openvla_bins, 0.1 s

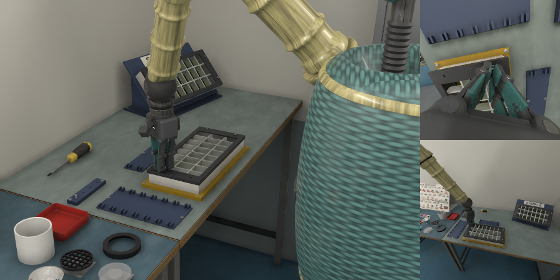R -130 64 1571, 0 90 43, -61 -34 72, 7. Base. Camera 790, 2 -91 -42

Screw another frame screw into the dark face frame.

128 128 128 128 128 128 47 128 128 128
